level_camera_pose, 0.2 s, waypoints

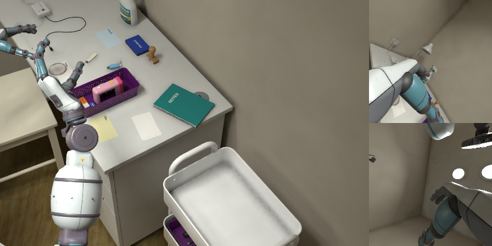R -331 1006 1088, 12 -27 96, -71 -70 -11, 108, tips 21 -6 153, 30 122 154, 6 122 155. L -525 1220 1396, 97 18 17, 16 7 -98, 119, tips 21 13 152, 30 -130 154, 6 -130 154. Camera 1521, 2 77 64, 100 -3 0
R417751522512473596429430489108t500500500i500500500m500500500 L369805599597518517516507402119t500500500i500500500m500500500

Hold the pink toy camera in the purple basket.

R417760532520494598430429510108i500500501
